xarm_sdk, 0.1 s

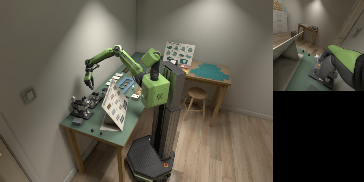R 476 -352 244, -13 28 -95, 62 77 14, 9, tips 15 30 124, 16 64 125, 6 45 63, -10 43 56. Base. Camera 641 946 1072, -35 -75 -57, -91 41 2
arm.set_servo_cartesian([476.1, -352.3, 244.2, 171.5, -16.0, 143.4])
arm.set_gripper_position(82)
arm.move_thumb(15.2, 30.2, 124.2)
arm.move_index(15.6, 64.3, 125.3)
arm.move_middle(6.5, 44.6, 62.8)
arm.move_ring(-10.1, 43.0, 55.5)
base.move(0.0, 0.0, 0.0)

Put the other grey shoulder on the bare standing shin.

arm.set_servo_cartesian([480.1, -372.0, 194.9, 173.1, -14.6, 142.0])
arm.set_gripper_position(0)
arm.move_thumb(16.1, 37.4, 122.6)
arm.move_index(16.5, 57.1, 123.6)
arm.move_middle(6.5, 44.7, 62.8)
arm.move_ring(-10.0, 43.1, 55.4)
base.move(-0.1, 0.0, 0.0)
